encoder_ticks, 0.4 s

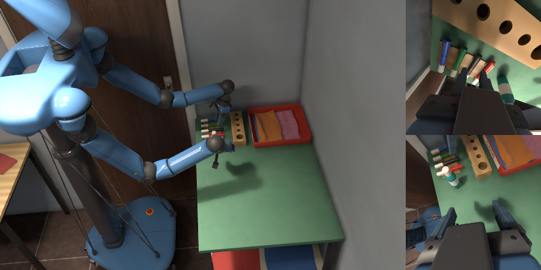R joints -10 22 89 35 -93 -63, 585 5 923, 14 60 -78, 98 -18 3, 86. L joints 8 36 62 1 -113 9, 577 279 856, -27 -5 -96, 27 -96 -3, 31. Torso joints 677. Base. Camera 582 -1229 2217, -5 72 -69, 99 -4 -11
1931,2303,3055,2445,989,1336,86,2134,2452,2751,2058,763,2148,31,677,0,0,2048

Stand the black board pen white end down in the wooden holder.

1965,2286,3061,2510,998,1325,89,2123,2487,2644,2032,780,2017,31,677,0,0,2048
